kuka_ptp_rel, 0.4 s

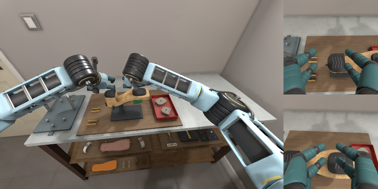R joints 81 17 -67 95 -140 92 -28, 601 -19 227, 70 3 -71, 5 -100 0, 21, tips 19 -19 131, 19 19 131, -19 19 131, -19 -19 131. L joints 85 40 -71 109 -129 87 -28, 587 124 232, 70 -2 -72, -3 -100 0, 61, tips 19 38 131, 19 -38 131, -19 -39 131, -19 39 131. Torso joints 627. Base. Camera 139 -10 537, 76 -8 -64, -11 -99 0

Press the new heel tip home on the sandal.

R: PTP_REL {A1 1.82, A2 -11.14, A3 -1.13, A4 -11.07, A5 0.76, A6 -6.26, A7 -6.08}
R: GRIP(21.6)
L: PTP_REL {A1 -2.48, A2 21.01, A3 6.51, A4 15.52, A5 9.21, A6 -5.97, A7 -7.77}
L: GRIP(61.0)
SET_torso({t1 -1.9})
